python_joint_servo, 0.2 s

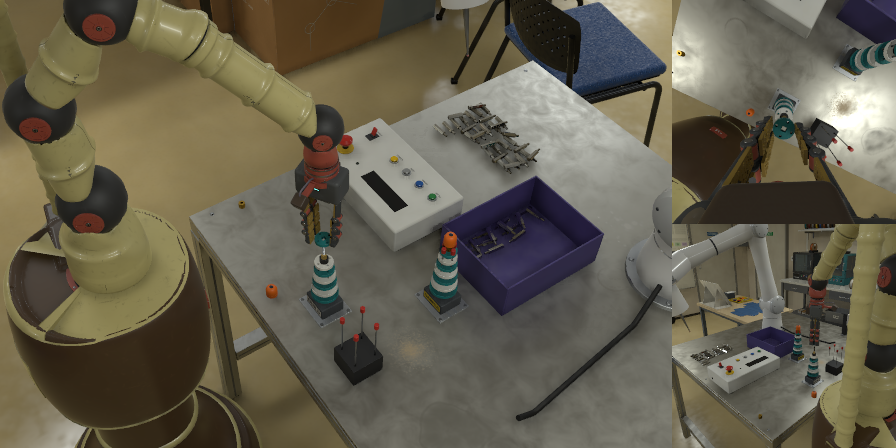R joints 17 -9 36 109 0 45 -58, 436 -126 241, 0 0 -100, 65 -76 0, 34. Torso joints 252. Base. Camera 39 -1154 1498, 25 62 -74, 92 -39 -1
arm.servo_j([0.305, -0.160, 0.627, 1.896, 0.002, 0.777, -1.015])
arm.gripper.move(0.034)
torso.move(0.252)
base.move(0.000, 0.000, 0.000)

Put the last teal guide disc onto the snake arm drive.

arm.servo_j([0.303, -0.152, 0.636, 1.897, 0.002, 0.760, -1.014])
arm.gripper.move(0.030)
